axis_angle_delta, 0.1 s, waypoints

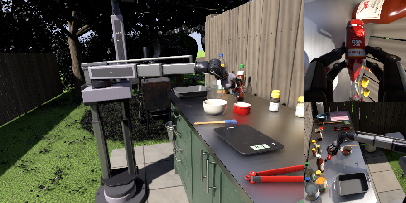R 389 891 108, -21 72 -66, -19 63 75, 36, tips 19 -25 146, 18 27 146, -18 25 146, -18 -24 146. Camera 1397 279 375, -96 7 -27, 9 99 -8

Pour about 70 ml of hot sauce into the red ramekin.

position: -0.4 -1.3 -0.2; rotation: -0.43 0.68 -0.60 1.3; gripper: 2.2; thumb: 0.0 1.8 -0.6; index: 0.0 -2.6 -0.9; middle: 0.0 -2.4 -0.8; ring: 0.0 2.3 -0.8
